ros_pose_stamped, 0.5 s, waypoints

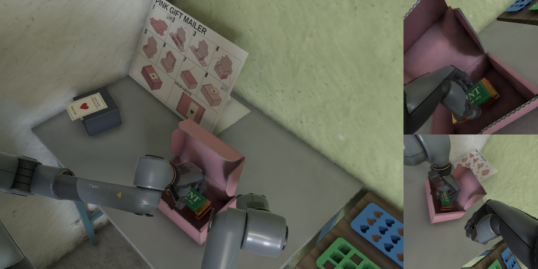R 524 -221 166, 4 4 -100, 69 72 6, 0, tips 15 42 123, 24 52 125, 6 54 124, -13 51 121. L 541 -19 48, -1 1 -100, -100 -7 1, 48, tips 17 -13 124, 26 -77 125, 6 -77 125, -15 -77 121. Base. Camera 138 -507 1024, 44 49 -75, 74 -68 0
right_pose: {position: {x: 0.5245, y: -0.2206, z: 0.1657}, orientation: {x: 0.374, y: 0.927, z: 0.026, w: 0.009}}
right_gripper: {position: 0.0000}
right_thumb: {thumb_x: 0.0151, thumb_y: 0.0420, thumb_z: 0.1225}
right_index: {index_x: 0.0239, index_y: 0.0520, index_z: 0.1249}
right_middle: {middle_x: 0.0056, middle_y: 0.0535, middle_z: 0.1242}
right_ring: {ring_x: -0.0130, ring_y: 0.0514, ring_z: 0.1206}
left_pose: {position: {x: 0.5406, y: -0.0185, z: 0.0482}, orientation: {x: -0.731, y: 0.683, z: 0.005, w: 0.001}}
left_gripper: {position: 0.0477}
left_thumb: {thumb_x: 0.0168, thumb_y: -0.0132, thumb_z: 0.1237}
left_index: {index_x: 0.0263, index_y: -0.0774, index_z: 0.1252}
left_middle: {middle_x: 0.0056, middle_y: -0.0775, middle_z: 0.1249}
left_ring: {ring_x: -0.0153, ring_y: -0.0769, ring_z: 0.1210}
base: {forward: 0.0000, left: 0.0000, turn_left: 0.000}

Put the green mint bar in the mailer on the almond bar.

right_pose: {position: {x: 0.5234, y: -0.2205, z: 0.1662}, orientation: {x: 0.373, y: 0.927, z: 0.027, w: 0.009}}
right_thumb: {thumb_x: 0.0167, thumb_y: 0.0438, thumb_z: 0.1220}
right_index: {index_x: 0.0239, index_y: 0.0505, index_z: 0.1249}
right_middle: {middle_x: 0.0056, middle_y: 0.0531, middle_z: 0.1240}
right_ring: {ring_x: -0.0126, ring_y: 0.0521, ring_z: 0.1214}
left_pose: {position: {x: 0.5407, y: -0.0166, z: 0.0468}, orientation: {x: -0.731, y: 0.682, z: 0.002, w: 0.000}}
left_gripper: {position: 0.0329}
left_thumb: {thumb_x: 0.0171, thumb_y: -0.0247, thumb_z: 0.1227}
left_index: {index_x: 0.0254, index_y: -0.0708, index_z: 0.1245}
left_middle: {middle_x: 0.0056, middle_y: -0.0741, middle_z: 0.1243}
left_ring: {ring_x: -0.0152, ring_y: -0.0750, ring_z: 0.1204}
